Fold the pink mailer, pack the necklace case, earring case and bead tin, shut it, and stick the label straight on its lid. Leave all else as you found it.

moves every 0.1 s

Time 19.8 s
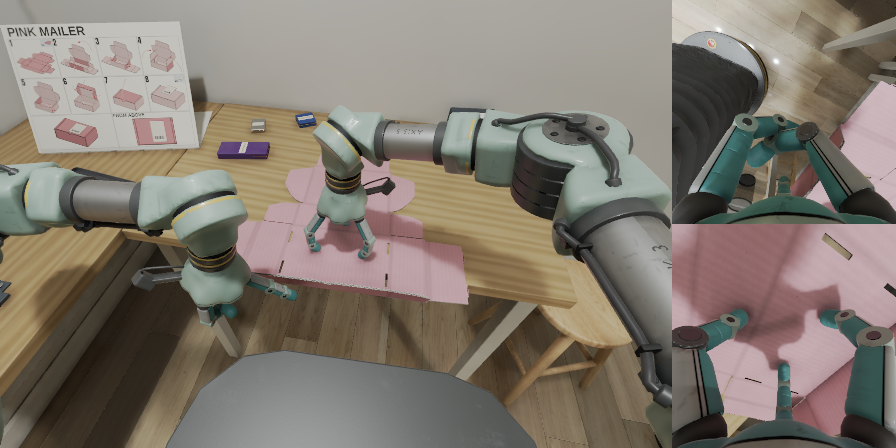C548 R505627360500600500482500402088t500448646i545526646m455526646e562551322 L455623317484599495428492569089t500471599i489507622m401442625e395562318 E508548

Lt500501501
hold
L497499501
L481501506501501499500t500500503
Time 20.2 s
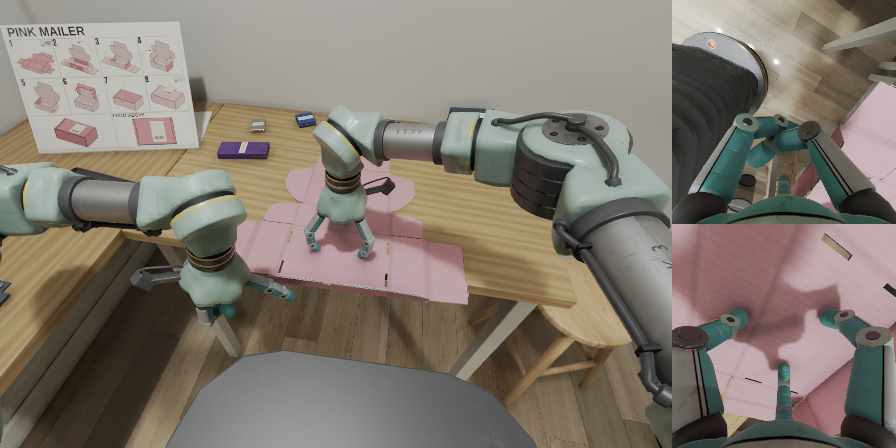C548 R505627360500600499482499402088t500448646i545526647m455526647e562551322 L455623318484599495428492569088t500472599i488508622m402443626e395562318 E508548

Ri501502500 L461503512501502498500
L446504516501504497500t500500503
L443504518501505496500
L457499524501507497500
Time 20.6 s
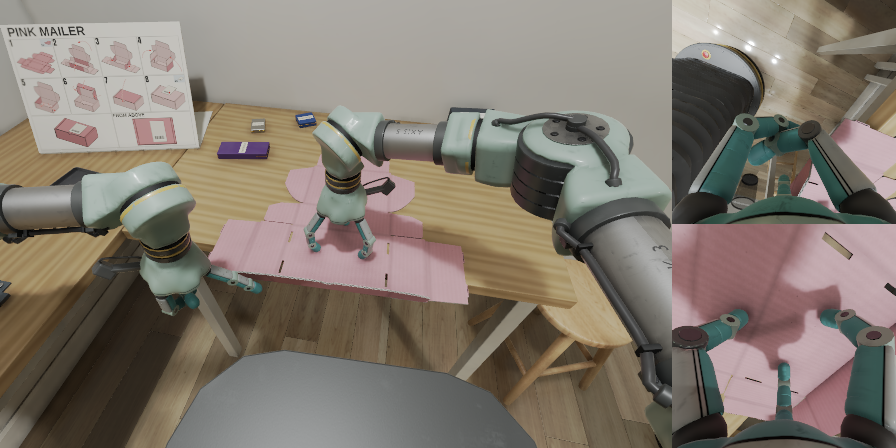C548 R505627360500600500482500402088t500448646i546526646m455526647e562551322 L437625323488599496431494572089t500471601i488508621m402443626e381560305 E508548

L475493532501510499500
L495487540501514501500
Ri500502501 L507483544500516503500
L517480542500518506500m501501501
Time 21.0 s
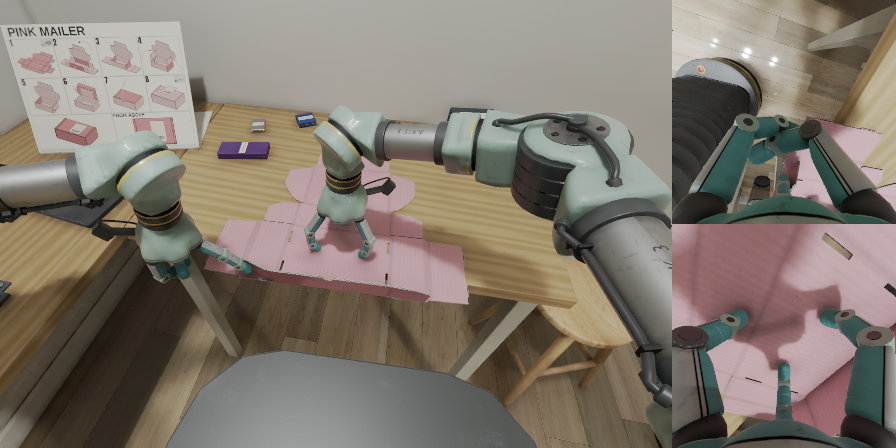C548 R505627360500600500482500402088t500448646i545526646m455526647e563551322 L434622335487599498442494581088t500471602i488508621m403443627e380556304 E508548

Rm498503500 L524479539500519508500
L533479531501519509500
Ri501502501 L540481523502518509500m497500497
L545488510502517506500m495499496
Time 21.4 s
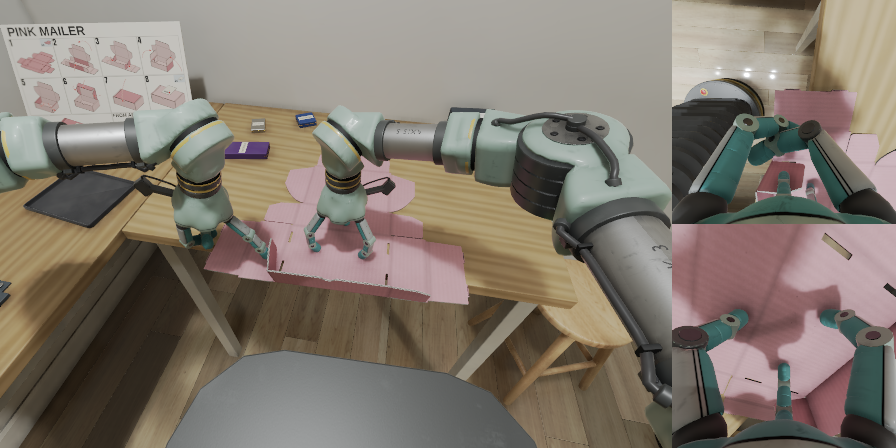C548 R505627360500600499482499402088t500448646i545526647m455526646e562551322 L445614348476597503465488593086t500471601i488508621m405446629e393550318 E508548

L545496498501516503500m494499495
L538504486500514501500
L528509480500511500500m495497495
L516508483m497496496
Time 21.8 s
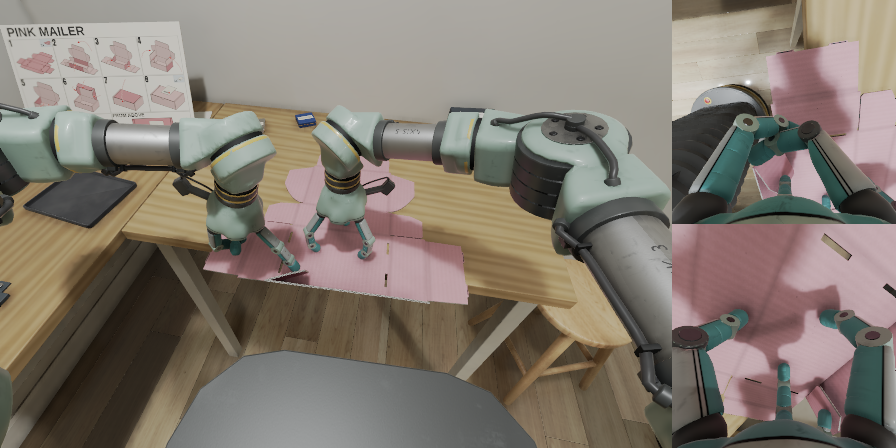C548 R505627360500600499482499402088t500448646i545526647m454526646e562551322 L457616344475596508480487597090t500471601i488508621m399444625e404550325 E508548

L505503491m499495497
L489493504500495500500m504496501
Ri502502500 L474486513500489500500m505498502
L461484515500485499500m504500503
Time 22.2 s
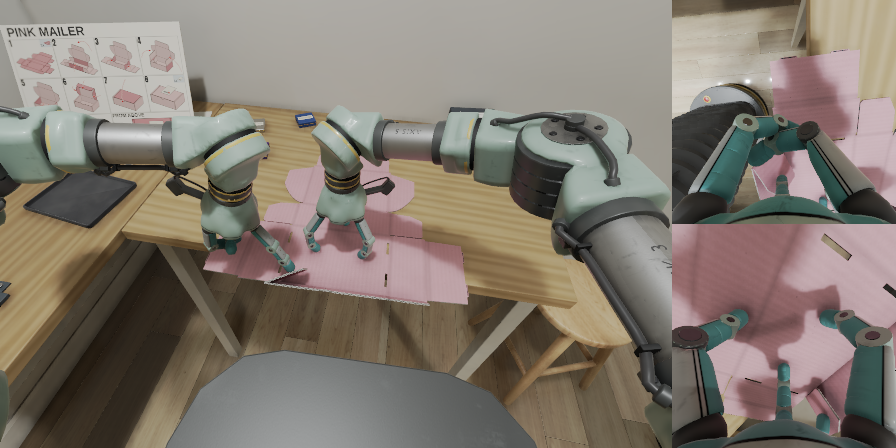C548 R505627360500600499482499402088t500448646i545526647m454526646e562551322 L453614346475597506474487596087t500471600i488507622m405441627e402549324 E508548

L453487511500485499500t500501501m503503503
Ri502502501m499504501 L447489511499489497500m498502500
L446489513499493495500m497502499
Ri502502501 L461492511t500501502
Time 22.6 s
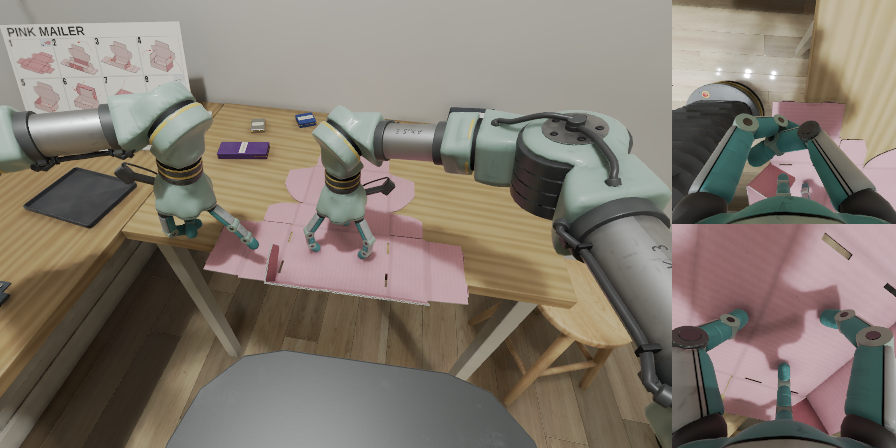C548 R505627360500600500482500402088t500448646i545526647m455526647e562551322 L435611350479598502461490592088t500471600i488508622m403443627e389547314 E508548

L480495506
Lt500500502
L501498500
hold
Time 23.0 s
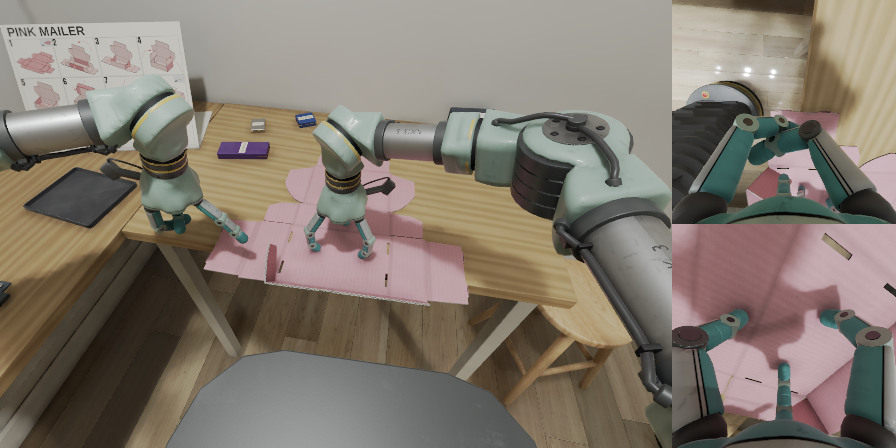C548 R505627360500600499482499402088t500448646i545526647m455526647e562551322 L432610351479598502461490592088t500471602i488508621m403444627e386547311 E508548

R501504496m498503500 L500498502
R502498493500498500500 L496495519500500499500
R504493488500496500500 L492493539500500498500
R508491474 L492495554500500497500
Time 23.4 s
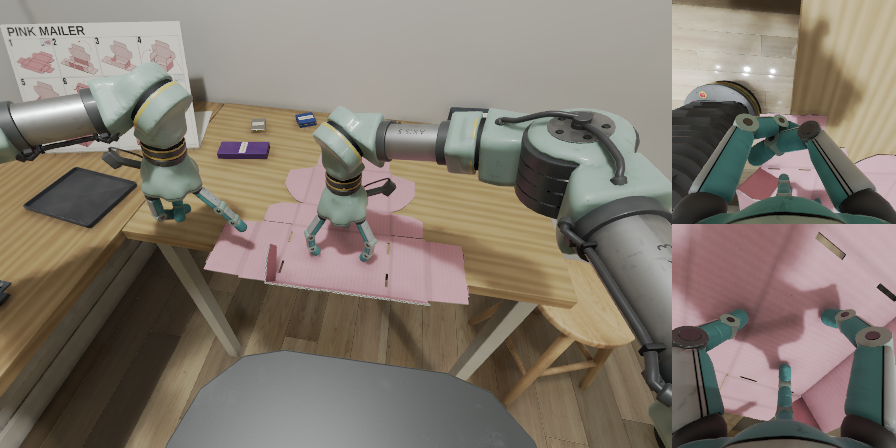C548 R506626358500600499485499401091t500448646i547528647m453529647e563550322 L431609359481598502461491592088t500471601i488508621m403444627e387546312 E508548

R511491463i500500499m500499500 L494500558500500496500
R511496460i499499499m501498500 L499509557500500496500
R509501467 L502515553
R505507480500500500500i499499500m501498500 L503515541501500498500
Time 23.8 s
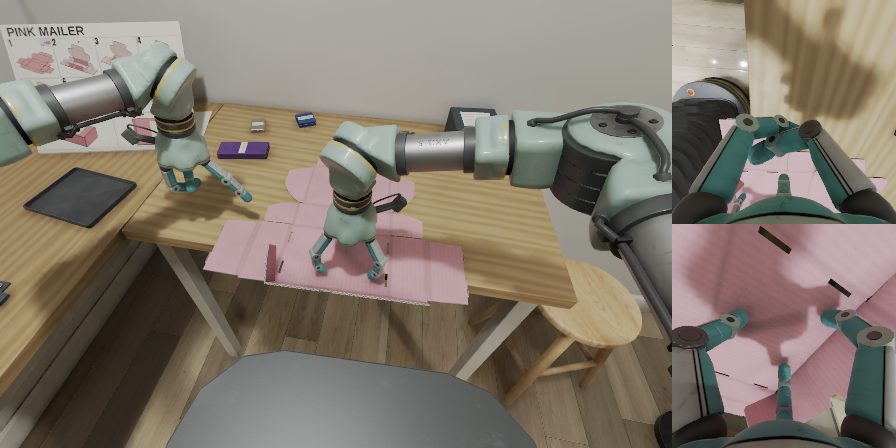C548 R509626346500600500485500401090t500448646i546527646m454527647e572548321 L430612379485599501460493592088t500471602i488508621m403444627e396548320 E508548

R503511490501500500500 L503511526
R501508496507500499500 L502505512
R501504496513500498500
R500504495516500497500
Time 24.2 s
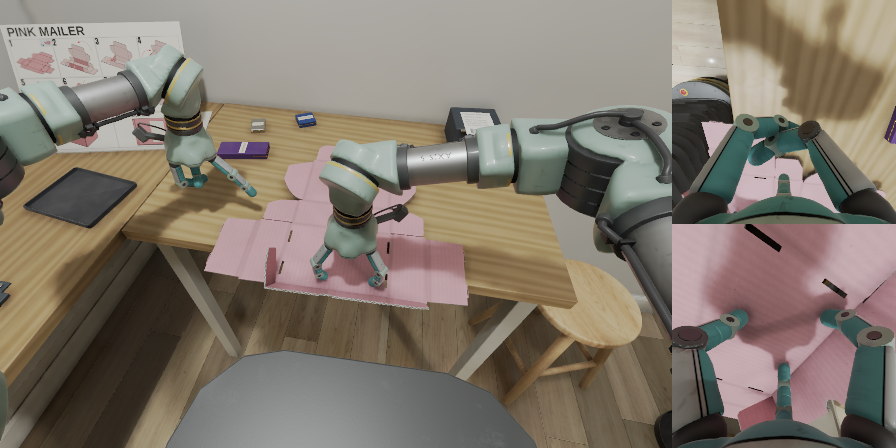C548 R509628344501600509485509402089t500448646i546527646m454526647e573549321 L430615384486599501460493592088t500471601i488508621m403444627e401550323 E508548

R500504496516500498500
R501504497514500498500m501500500
R501503497513500498500 L501500500
R501503498512500498500 L501506502500500499500
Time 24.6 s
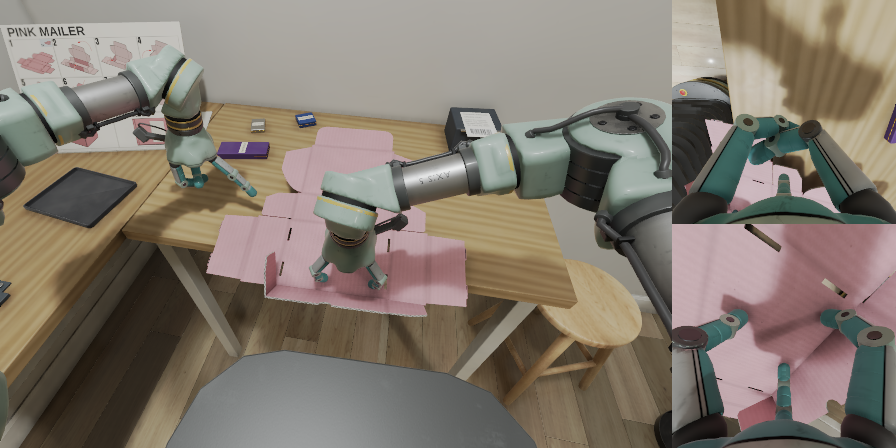C548 R509628344504596526486526405089t500448646i546527646m454526647e572547321 L430615384486599502460493592088t500471601i488508621m403444627e401550323 E508548

R501503498511500499500t500500501i500499501 L502514504
L504524507500500498500
L508530509500500497500
L516527507
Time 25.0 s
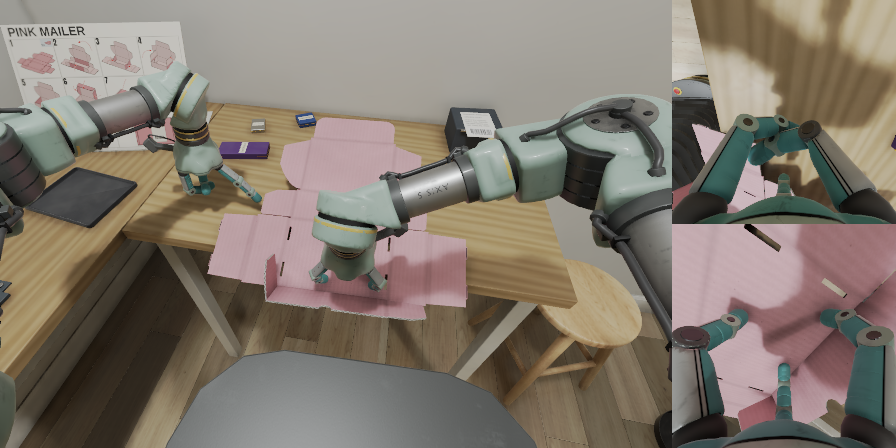C548 R509628344505594533486534407089t500448647i546526646m455526647e571546321 L432623387489599501460494592088t500471601i488508621m403444627e404554325 E508548

L522517502
R501501502495500502500i499499501 L519500496
R502501502490500502500 L512486493
R502501504485500503500 L509478493500500501500
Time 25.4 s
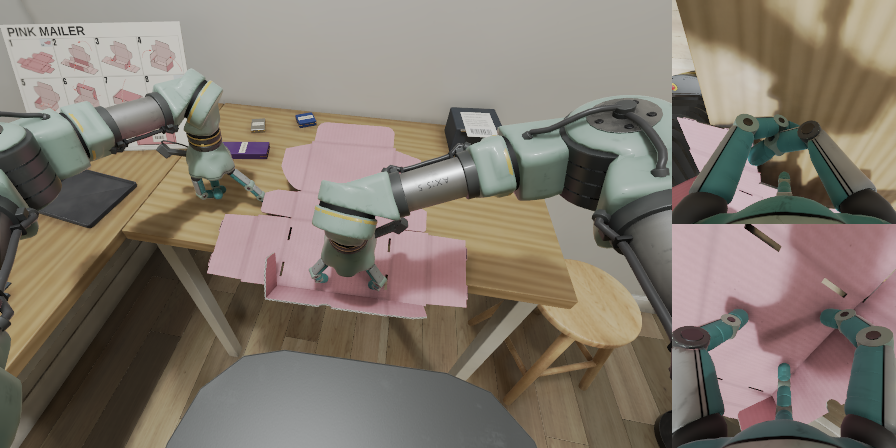C548 R509628344505596529485529405089t500448647i546526647m455526647e571547321 L437625387489599501460495591087t500471601i488508621m404445629e407556326 E508548

R502501504483499503500t500500499 L514476494500501503500m499498498
R502502504483499504500 L520478496500500506500
R502502504483499504500 L526481497501500508500m500498499
R502503503485500503500 L532485497501500508500
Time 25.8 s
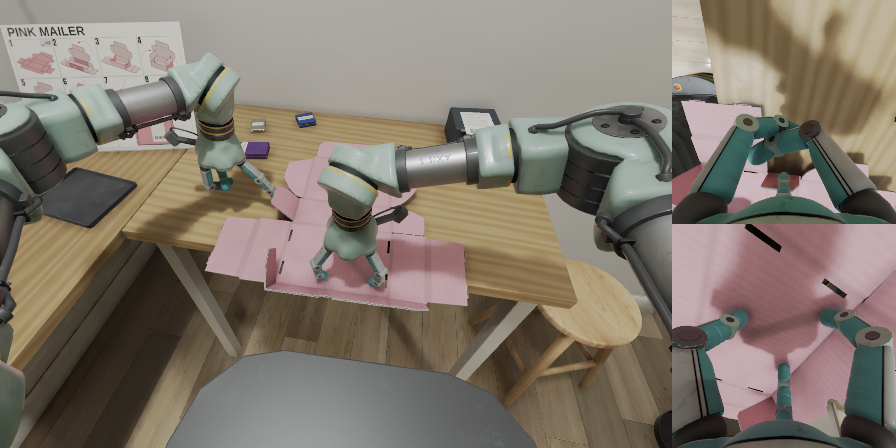C548 R509627345502600507485507401089t500448646i545527647m454526647e573548321 L444617385483598502460491591087t500471602i488508621m405444629e410552328 E508548

R501503502487500503500 L536488497501501508500m499499499
R501503501492500502500 L540494495501500507500m498499498
Rt500500501i499499500 L542500494500500505500m497500498
L537508494500500503500m496500497
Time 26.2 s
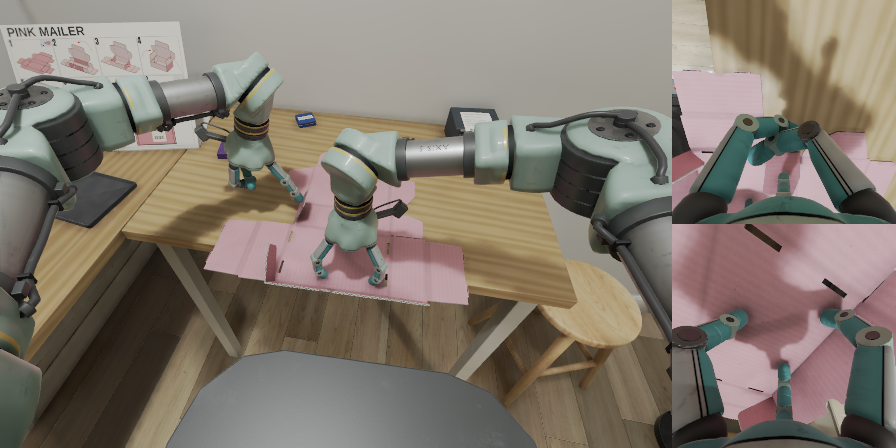C548 R509627345500600498485498401089t500448646i545526647m455527646e572549321 L455616384475597503461488591087t500471601i488508621m404444629e421549332 E508548

L528514495m497501498
L520518496m500502500
L515517497m501501501
L510511498m503501502
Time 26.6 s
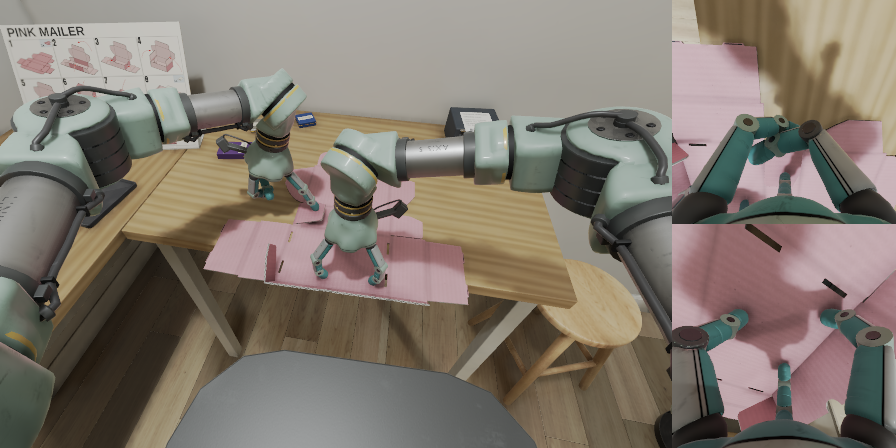C548 R509627345500600499485499401089t500448647i545527647m455527646e572549321 L464622383474597502462488591087t500471602i488508621m404446629e427553334 E508548

Ri499498500m500499501 L503503499m503499501
L490488501m502497500
Rm500499500 L477475502m499495497
L465471504m497495496
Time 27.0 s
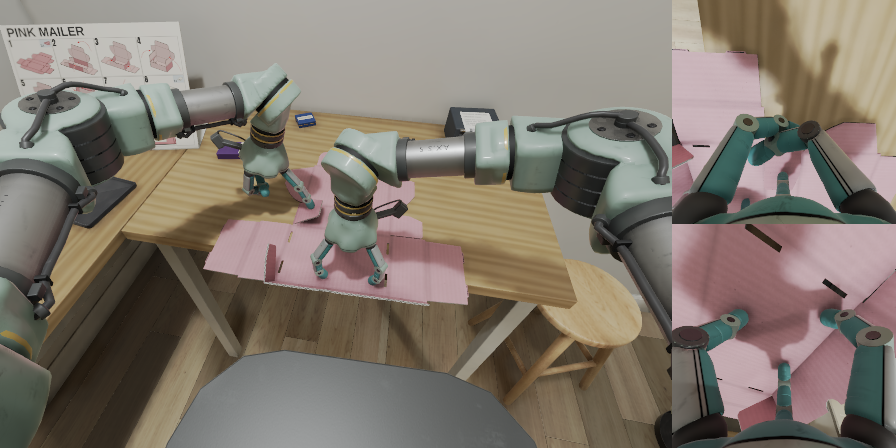C548 R509627345500600499485498401089t500448647i545526647m455527647e572549321 L460618384475597503462487591087t500471601i488508621m406443629e425551334 E508548

Rt500499501 L458475503500499500500m496498496
Rm500499500 L455481495500497500500m497500498
R501504499 L455483487500494501500m498502499
Rt500499500 L461484481500492501500m499502500
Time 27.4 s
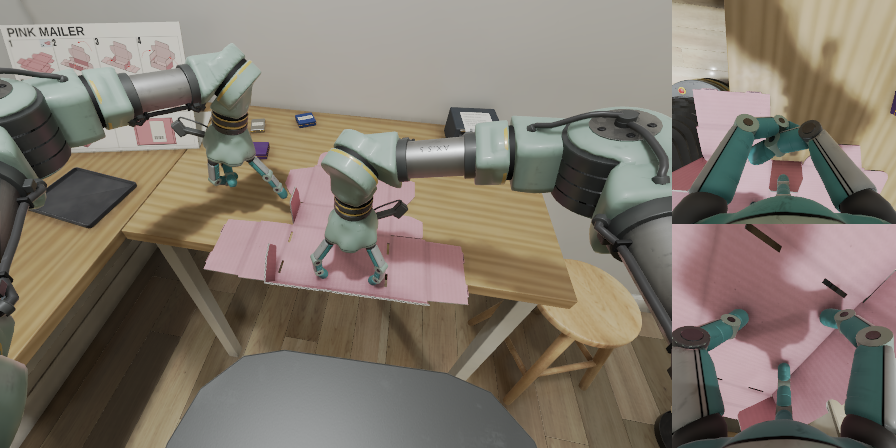C548 R509627345500600499485499401088t500448647i545526647m455526647e572549321 L444611382474597502458487590088t500471601i488508621m403443627e414546330 E508548

L469486481500492500500
L481490486
Ri499499500 L491495493500497500500
hold
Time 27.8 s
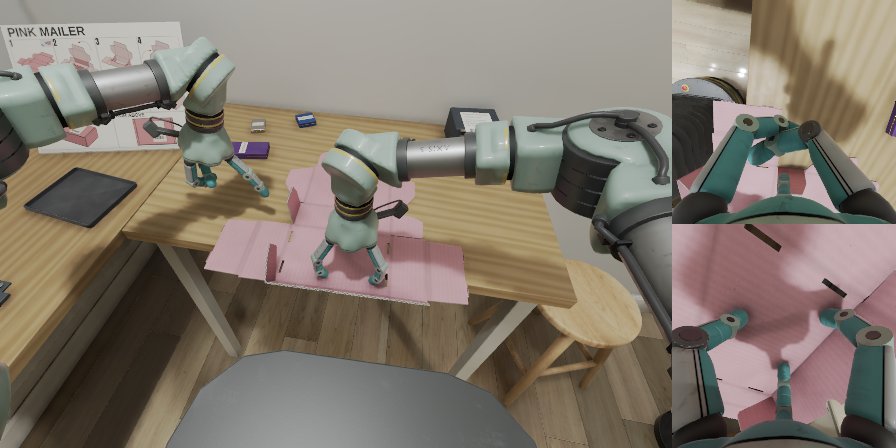C548 R509627345500600499485499401088t500448647i545526647m455526647e573550321 L438608378475597500453487587088t500471601i488508621m403444627e406544326 E508548

hold
Ri499500500
hold
hold
L499500475500488499500
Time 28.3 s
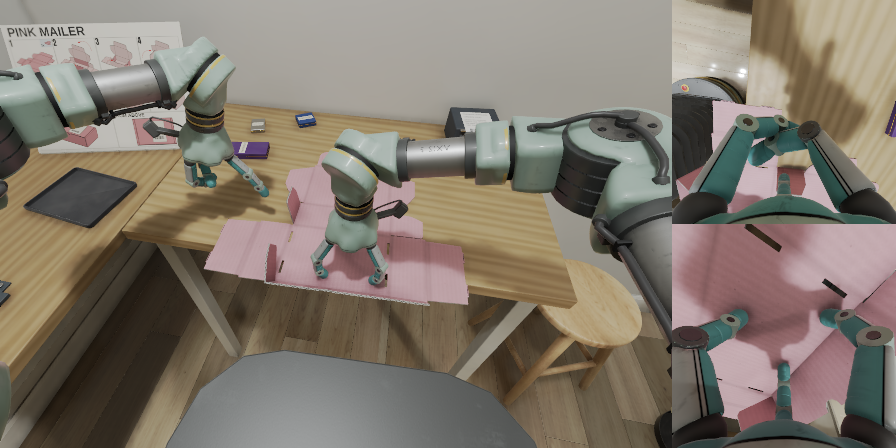C548 R509627345500600499485499401088t500448647i545526646m455526647e572550321 L438608378474597500452487587088t500471601i488508621m403444627e406544326 E508548

L497501452500476499500
L495503432501466498500
L494503428501464498500
L495503427500464498500
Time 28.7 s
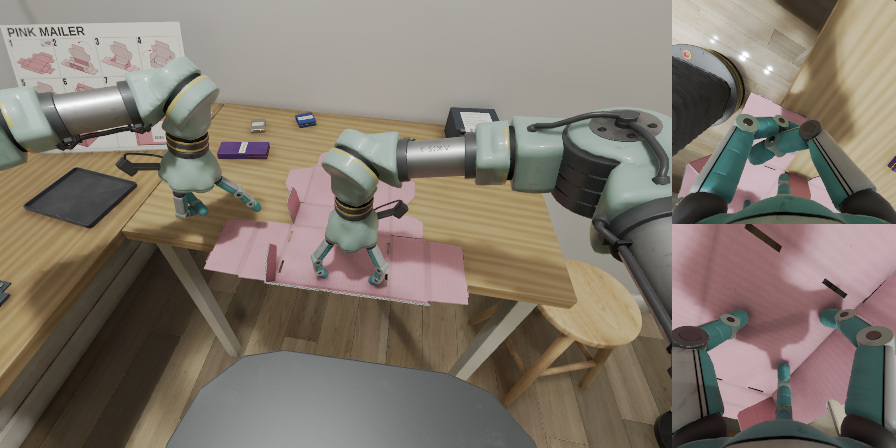C548 R509627345500600499485499401088t500448647i545526646m455526647e572550321 L436610359477597494427487567088t500471602i488508621m403444627e395547319 E508548

L496503428500463498500
L499506428500463498500
L503509430500462498500
L510513432501461498500
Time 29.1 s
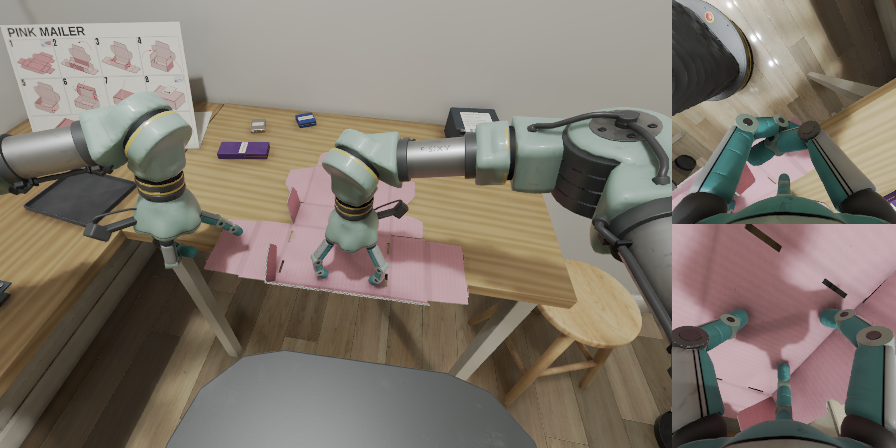C548 R509627345500600499485499401088t500448647i545526646m455526647e573550321 L436612335484598486405489529088t500471601i488508621m403444627e384553309 E508548

L517517435501460498500
L523522440502461498500
L525526446501462498500
L523532460502468499500
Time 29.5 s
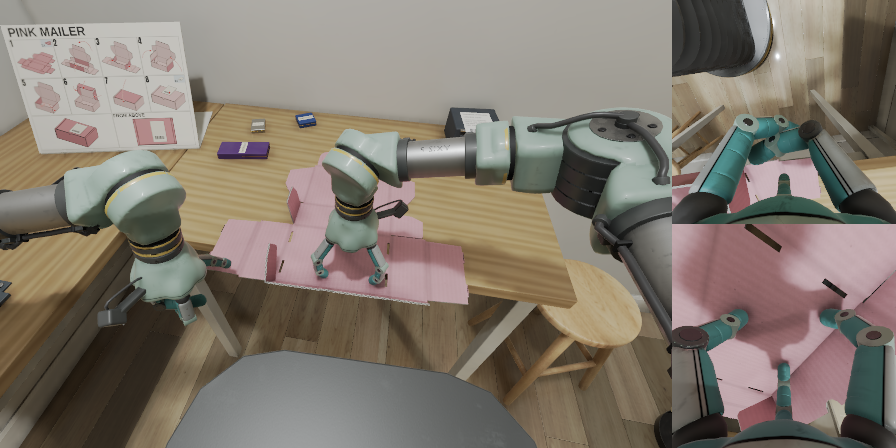C548 R509627345500600499485499401088t500448647i545526646m455526647e573550321 L444620312495598484403491478088t500471601i488508621m403444627e380564303 E508548

L520537475502474499500
Rt500498500 L517541491503481499500
Rm500500501 L514539502503487499500
L508526514504493499500
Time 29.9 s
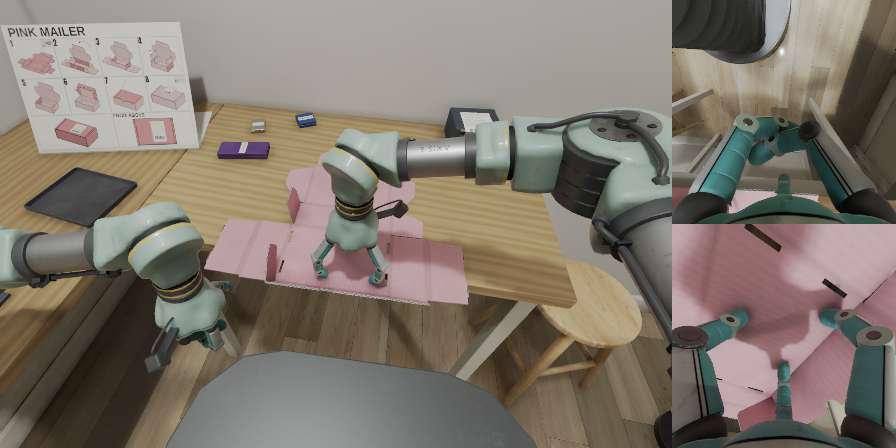C548 R509627345500600499485499401089t500448646i545526646m455526647e573550321 L449634309499599486410493457088t500471601i488508621m403444627e382576301 E508548

L503509521504499499500
Ri500501500 L497486520504506500500
L493468514502512500500
Ri500501501m500501500 L494456508501517500500m499499499
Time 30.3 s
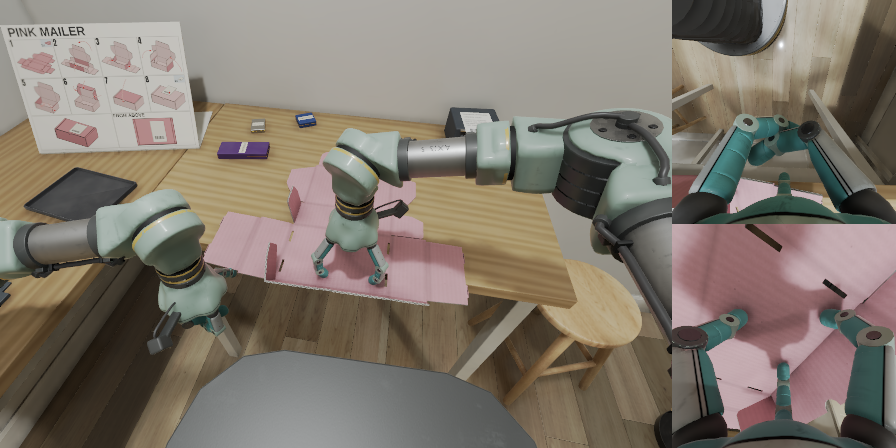C548 R509627345499600498485498401089t500447646i545526646m454525647e573550321 L448630315499599489407495464087t500471601i488508621m404445629e382574302 E508548

Rt500499501 L499451505500519500500m497498497
L508452505500523500500m496496495
R501504498499499500500 L517455506501526500500m495496494
L524465508501531500500m496496495
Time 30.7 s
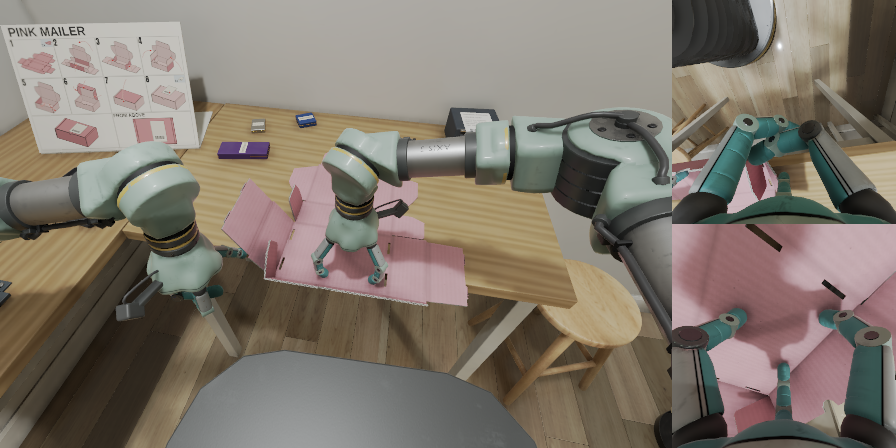C548 R509627345500600499485499401089t500446647i544526647m454526647e573550321 L451615317496599490401495490088t500471602i488508621m404444628e384565308 E508548

Rt500501500 L527475510501533500500
Ri502501500m501501500 L524487511500532500500m499498498
L518495510500527500500m502499501
Rt500501500i503501500 L511499506500517500500m502499501
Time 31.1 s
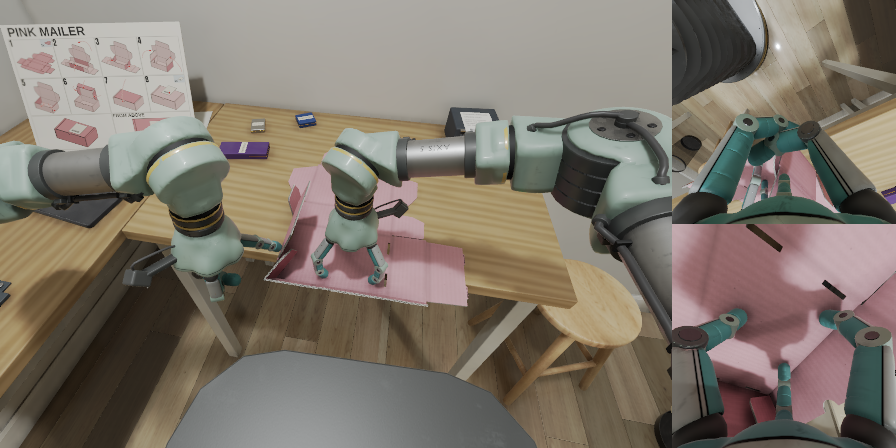C548 R509627345500600499485499401089t500447647i544526647m455527647e572549321 L458610321493599492403495525088t500471601i488508621m403444627e393560317 E508548

Rt500502500 L502500502m503499501
L485500499500499500500m503499501
Ri503501500 L467501496499494501500m504499502
L456505493497491503500m502499501
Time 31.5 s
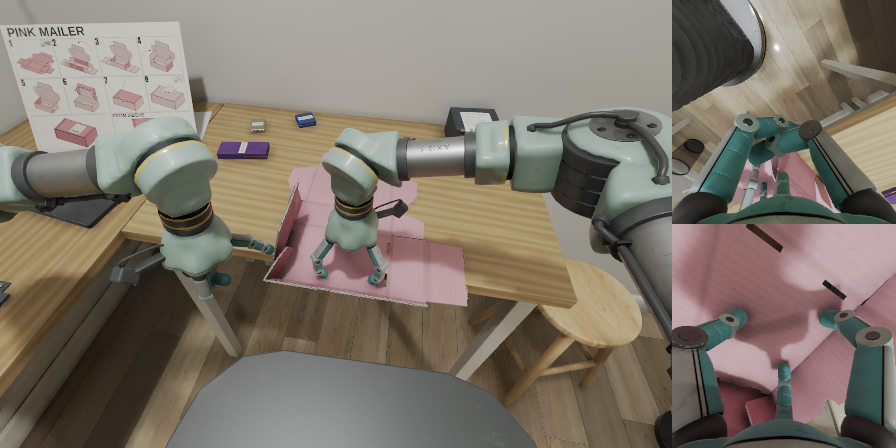C548 R509627345500600498485498401089t500447647i544526647m455527647e572550321 L454611321493599492403495525087t500471602i488508621m406444629e389559314 E508548

L455508489495491505500m498499499
Ri503501500 L462506481493493507500m494499496
Rt500503500 L472500474491498508500
Ri503501500m501500499 L485484477493507507500m499501499
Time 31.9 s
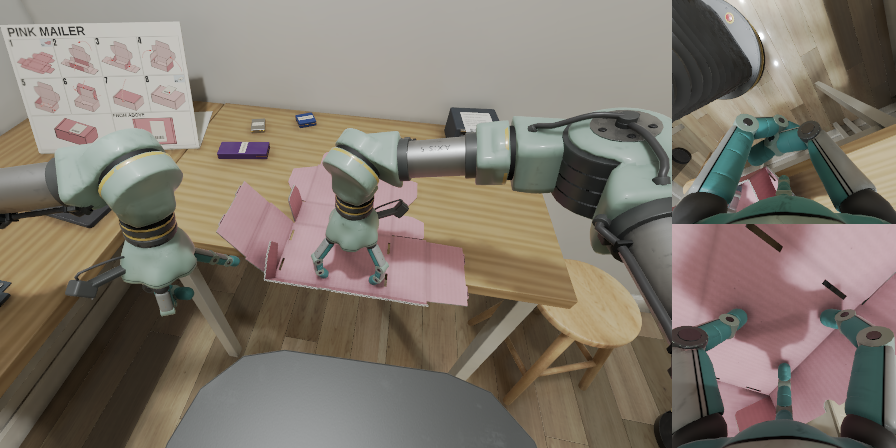C548 R509627345500600499485499401090t500447646i545526646m455527647e573550321 L439613314486597483402489519089t500471601i488508621m401443626e380558305 E508548

L495469487496516504500m499500498
L501463497499520501500
Rm499500501 L503466502500518500500m495497494
Rt500503501 L503478502501512500500
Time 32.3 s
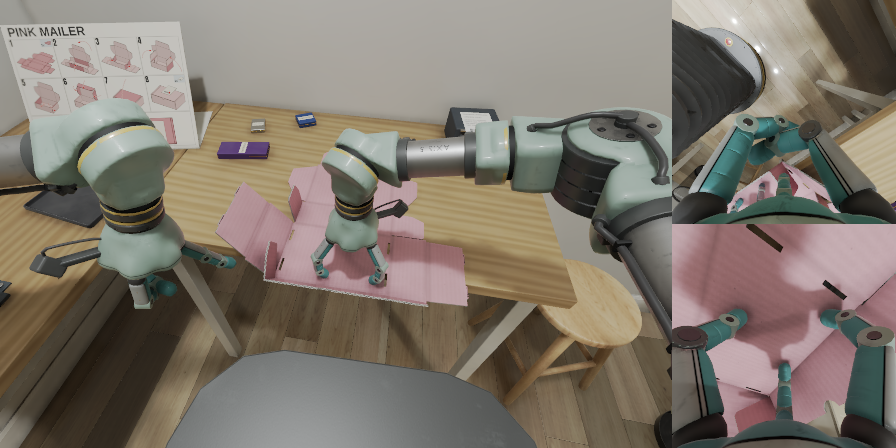C548 R509627345500600499485499401089t500447646i545527646m455527646e572550321 L438601313481597485409488539089t500471601i488508621m402444627e381550307 E508548

Lm496498496
Rt500504501 Lm499499498
Rm499499500 Lm501500500
Ri501500501 Lm502501502
Rt500504500i500499501
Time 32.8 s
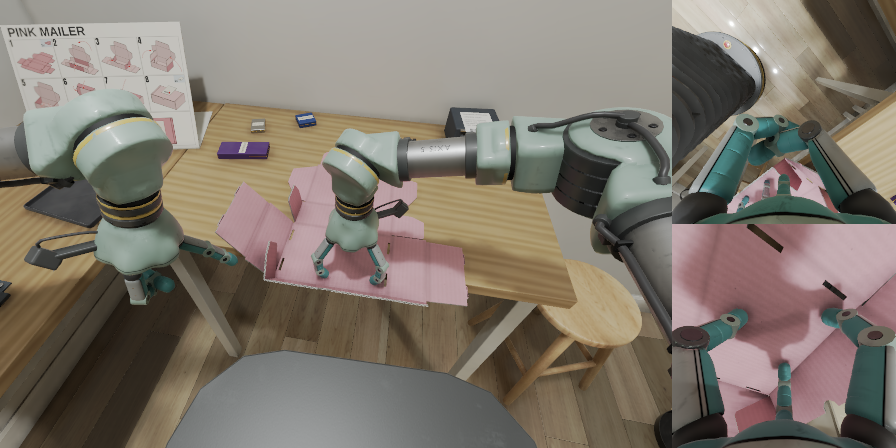C548 R509627345500600499485499401090t500447647i547527646m455527647e573550321 L438600313480597486410488542088t500471601i488508621m402444627e382549307 E508548

hold
L501499500
hold
Ri499499500 L501499500
hold
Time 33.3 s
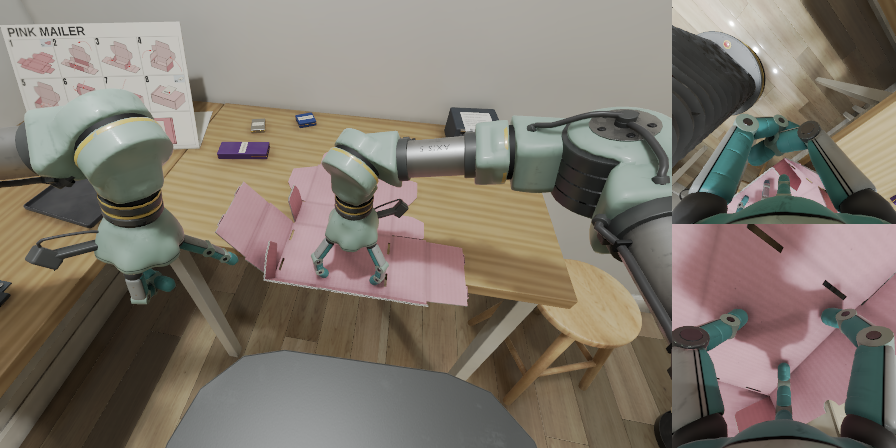C548 R509627345500600499485499401090t500447647i547527647m455526647e572549321 L438600313480597486410488541089t500471601i488508621m402443626e382549307 E508548

Rt500504499
Ri498498500
hold
R501496498t500503500 L501499499t500526530i535479523m557533522
R501481497m500501500 Lt500563544i546473525m558534520
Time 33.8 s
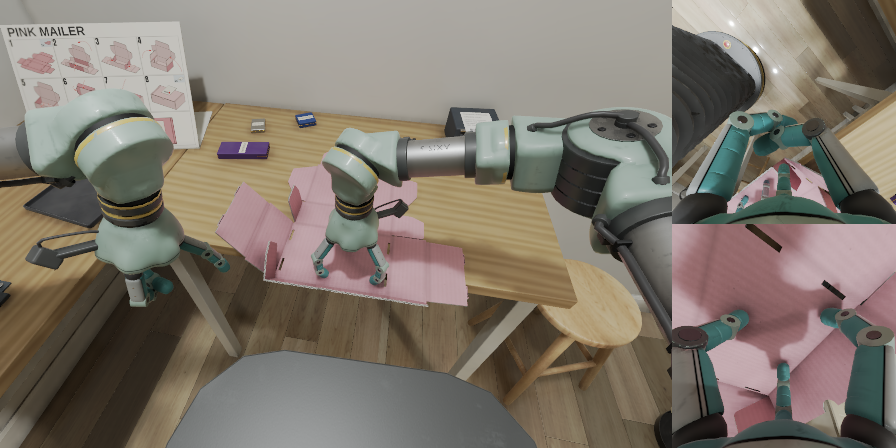C548 R509627345500600498485498401087t500450646i546526647m454526646e572549321 L438600313480597486410488541051t500484621i503499636m430460645e382549307 E508548

R508468494499504500500i498499500 L506499502500503499500t500569537i545473519m541523510
R519460487500509500500t500499500i499500500 L514498507500509497500t500550515i532480505
R536465477501516500500t500497500i500501500 L527497515501518495500t500526502i518489501
R550471469501522500500 L540496524502526493500
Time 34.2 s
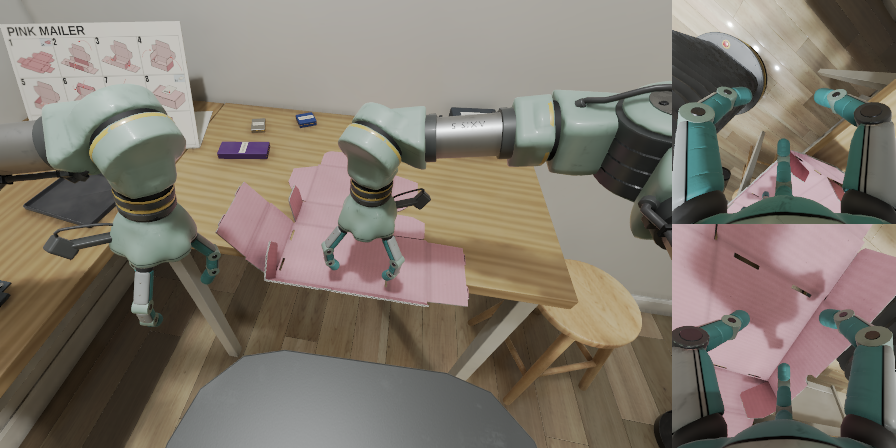C548 R517615340500600499474498404087t500449646i545526647m455526646e580542319 L444600317483598489415491553084t500548646i543475647m455474647e385548310 E508548

R559478463501526499500 L549496530502532491500
R561483459500527498500 L553497533502535490500t500503500
R558490456500525496500 L552497533502536490500
R554497453499522494500 L551498532502536490500
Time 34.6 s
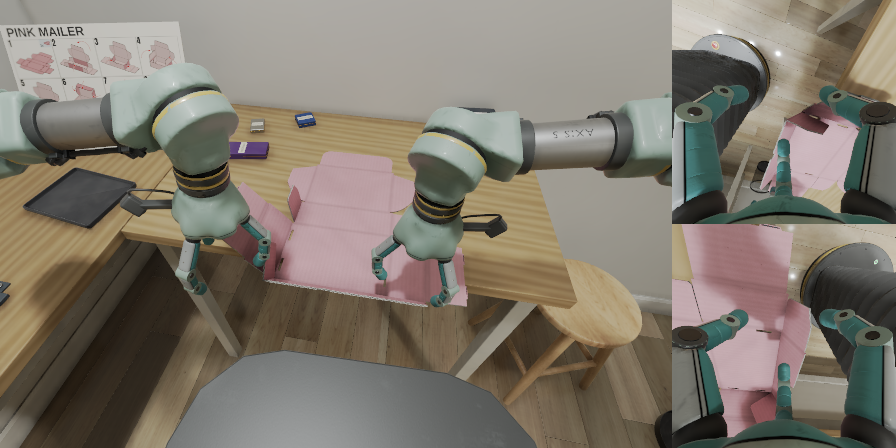C548 R534610328501600499448500415088t500448646i545526647m455526646e600538310 L459599327489599495439497579088t500552646i545474647m455473647e396547320 E508548

R551504451499520492500 L551500531502535490500
R549509449498518491500 L551505529502534492500
R548513449498517490500 L550511526501533494500
R547516449497517490500 L549518522501533496500
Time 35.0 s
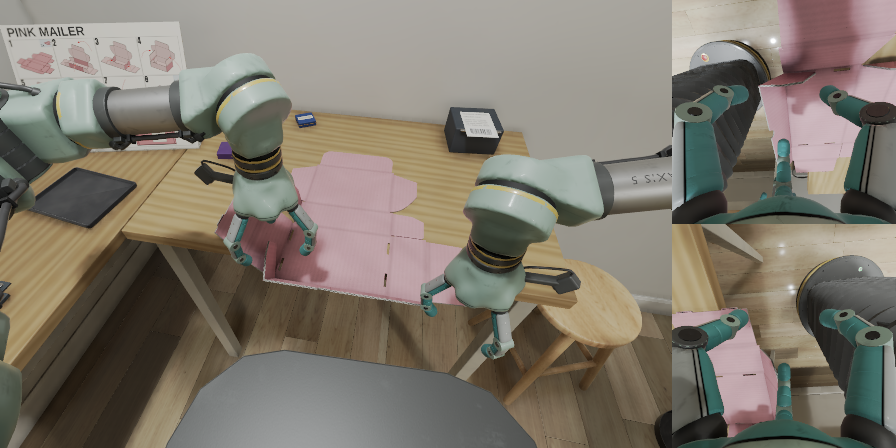C548 R552613311510599497430505429088t500448646i545526647m455526646e614539302 L477601338498600499476500597088t500552646i545474647m455473647e409547328 E508548

R540519454497515492500 L546524518501531498500
R530523463498513495500 L541529516501528499500
R517527475500509498500 L532535514501521499500
R506529486501507501500 L520540512501513499500
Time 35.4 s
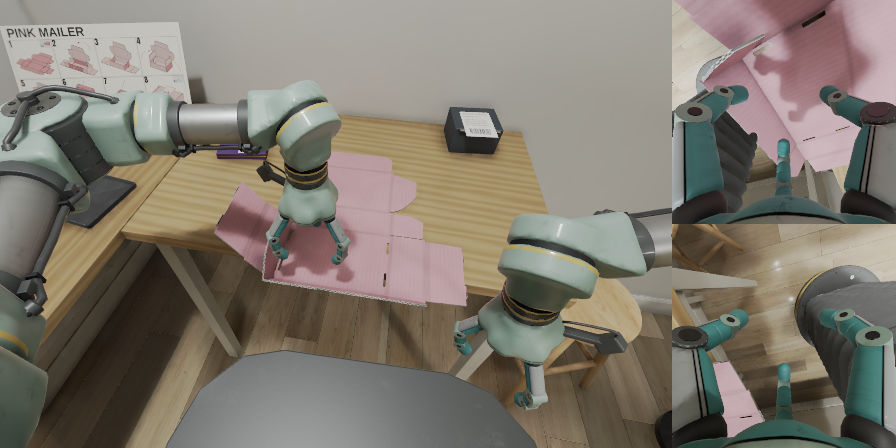C548 R564622297516598493419509442088t500448646i545526647m455526646e621545295 L492613345500600500513500599088t500552646i545474647m455473647e422551333 E508548

R498524494501504502500 L509540509
R497514498 L502532505500502500500
L499522502
R499500499 L499515499
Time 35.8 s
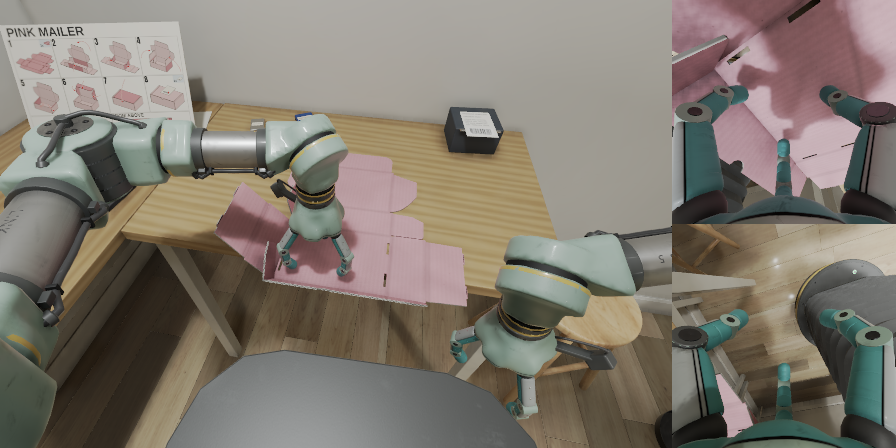C548 R564627296514599493418508444088t500448646i545526647m455526646e622551294 L494623347500600499516501599088t500552646i545474647m455473647e426559333 E508548

L499513499
L500512499
L499510499
hold
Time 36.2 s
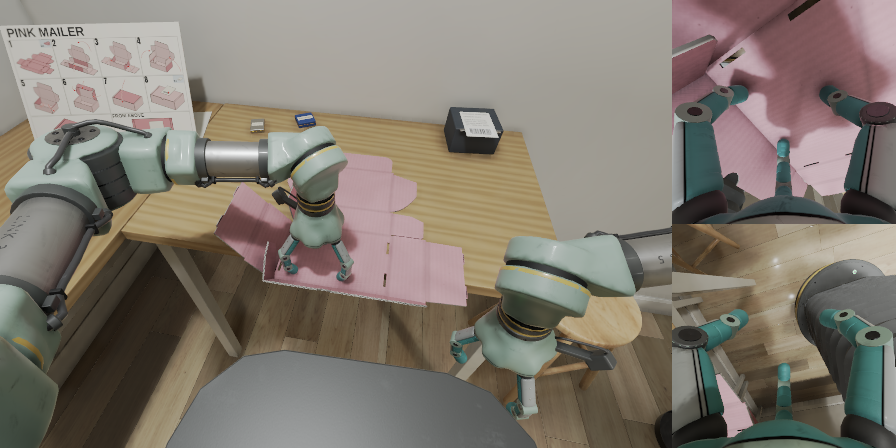C548 R564627297514599493418508444088t500448646i545526647m455526646e622551294 L494627347500600500516500599088t500552646i545474647m455473646e426561333 E508548

L499503499m499501500
hold
Li501500500
hold
Lt500501501
hold
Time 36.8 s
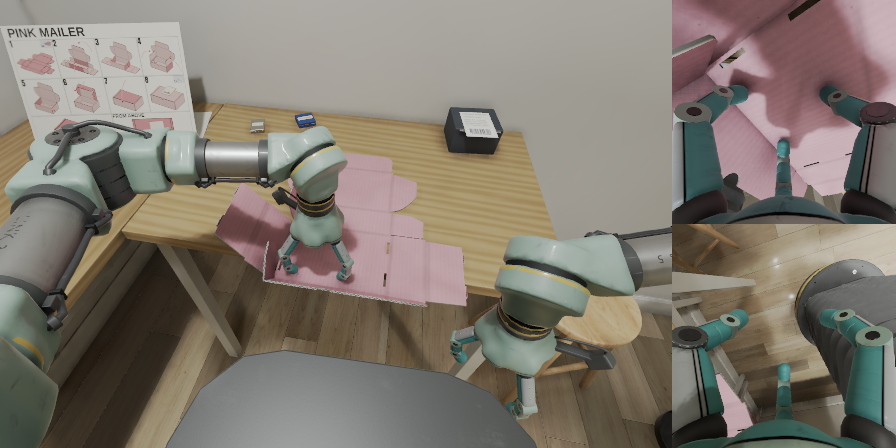C548 R564627297514599493418508444088t500448646i545526647m455526646e622551295 L494627348500600500516500599088t500552647i545474646m455473646e426562334 E508548

R498499500
Lm498501501
Li501500501
Lm498502501
Lt500502500
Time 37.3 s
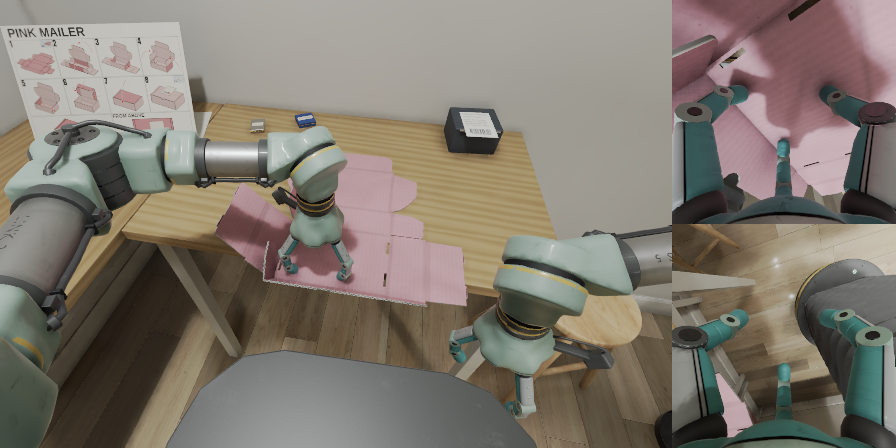C548 R563627297514599493418508444088t500448646i545526647m455526646e622551295 L494627348500600500516500599088t500552647i545474647m455473647e426562334 E508548

hold
Rt500511500i510506500m490506500
Rt500515502i512507499m491505500 Li502499500
Rt500513502i511506499m483509497
Rt500523496i508505500m484509496
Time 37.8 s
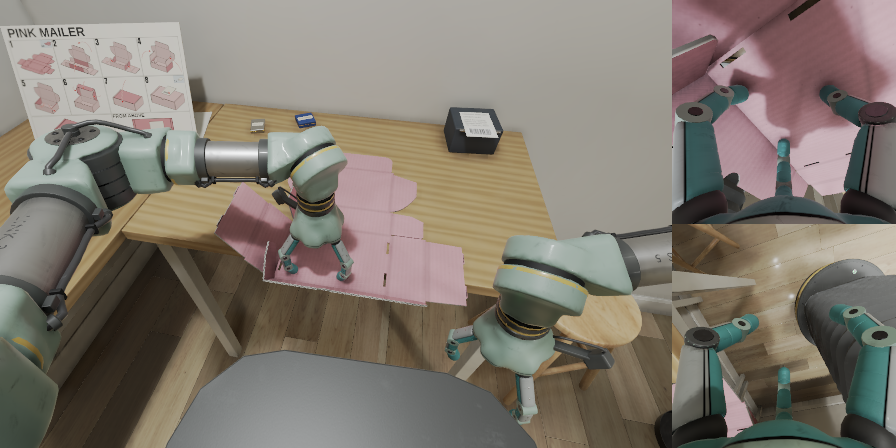C548 R563627297514599493418508444095t500461648i555532646m444532646e622551295 L494627348500600500516500599088t500552647i545474647m455474647e426561334 E508548

Rt500529489i506503500m484510495 Lm497502500
Rt500528487i505503500m484510494
Rt500523486m486508493
Rt500518488m488507494 Lm498501500
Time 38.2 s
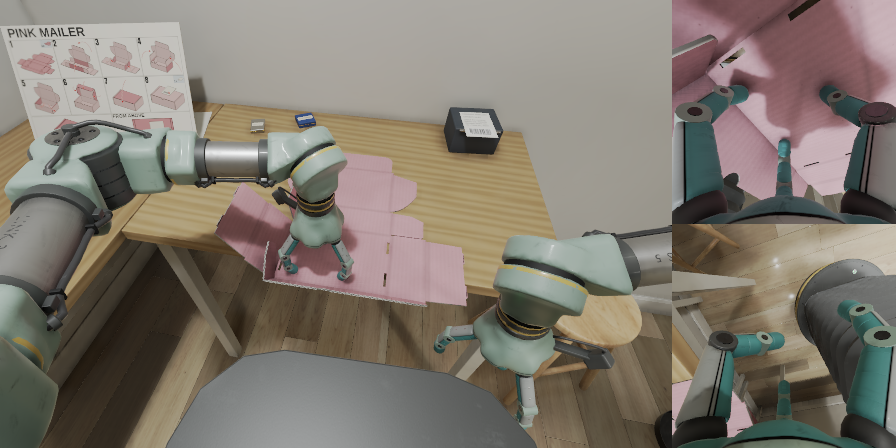C548 R563627297514599493418508444093t500495634i562536647m424544640e622551295 L494627348500600500516500599089t500552647i545474647m454474647e426562334 E508548

Rt500516490m491505496 Lt500502500i503499500
Rt500514491m494503497
Rt500513491m495503497
Rt500512490m495503497
